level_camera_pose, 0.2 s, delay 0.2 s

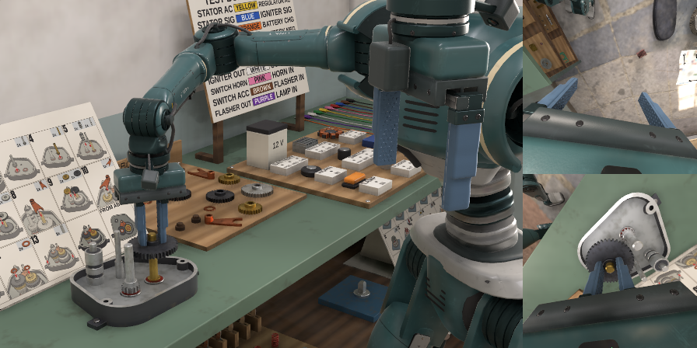R -185 529 1185, -1 100 0, -93 -1 -38, 23. L 136 217 626, 0 100 0, 33 0 -95, 110. Base. Camera 635, 0 33 94, 100 0 0
R454632546499600500407499462023 L534554406500600500533500405110 B500500500

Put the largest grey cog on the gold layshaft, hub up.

R454642546499600500407499462000
